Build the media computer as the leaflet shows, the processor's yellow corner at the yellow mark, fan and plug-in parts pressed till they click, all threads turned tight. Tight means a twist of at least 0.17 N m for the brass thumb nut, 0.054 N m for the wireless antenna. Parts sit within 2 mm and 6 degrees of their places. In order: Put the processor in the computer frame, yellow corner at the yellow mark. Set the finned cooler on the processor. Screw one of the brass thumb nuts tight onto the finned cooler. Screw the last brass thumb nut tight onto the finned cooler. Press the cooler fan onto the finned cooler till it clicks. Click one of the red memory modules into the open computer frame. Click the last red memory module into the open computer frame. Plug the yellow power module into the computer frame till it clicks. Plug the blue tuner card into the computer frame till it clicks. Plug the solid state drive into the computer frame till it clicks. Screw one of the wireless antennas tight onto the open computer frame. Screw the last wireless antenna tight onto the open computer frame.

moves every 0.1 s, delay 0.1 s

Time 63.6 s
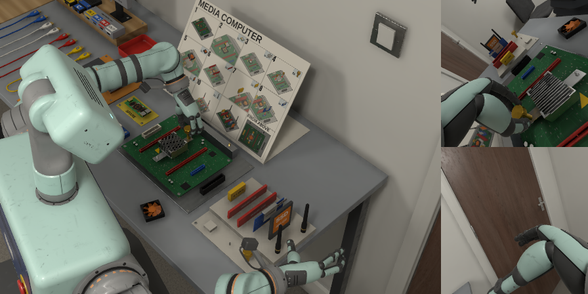C546 R548762437535534587594489467080t513490603i518589604m503590605e476799362 L482811569499600500431499572022t514479604i518444605m503444605e405761547

L500498499500443499500t499500500i500499500m500498500e465501490
L500498499501443499500i500499500
L501498499501443499500t499501500e490517487
L501498498501443499500i500499500
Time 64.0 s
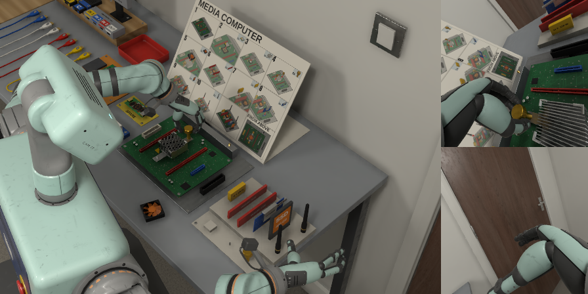C546 R548762437535534587594489467080t513490603i518589604m503590605e476799362 L481811569499600500402499482025t514480604i518442605m503441605e390761544

L501498500501442499500
L500497501501441499500
L500497500501441500500e546540472
L500497500501442501500t499497500i500503500m500503500
